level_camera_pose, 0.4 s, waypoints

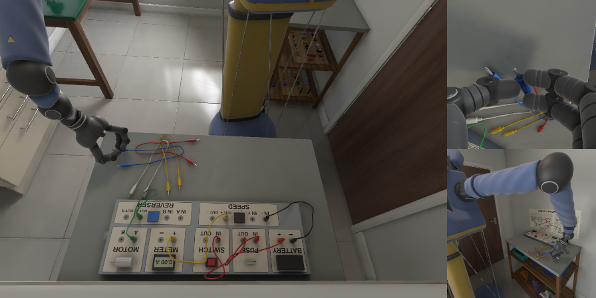R -327 747 424, 38 93 2, 35 -16 92, 2, tips 0 -13 158, 15 11 160, -15 12 158. Base. Camera 793, 7 86 51, 100 -8 0
R418687356538593502535484592002t500500500i500500500m500500500 B500500500

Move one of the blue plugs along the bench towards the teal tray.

R418686356538592502535484592000t500506497i500493497m500498500
